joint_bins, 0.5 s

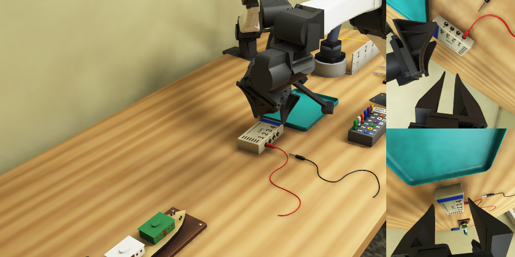R joints 54 50 52 53 108 38, 405 123 46, 49 13 -86, -22 98 3, 75. L joints 1 43 52 83 40 -57, 491 183 124, 1 -77 -64, 87 32 -38, 24. Camera 1193 852 629, -52 -70 -49, -77 63 -8

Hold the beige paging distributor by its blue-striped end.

128 133 140 114 129 127 255 128 128 128 128 128 128 82
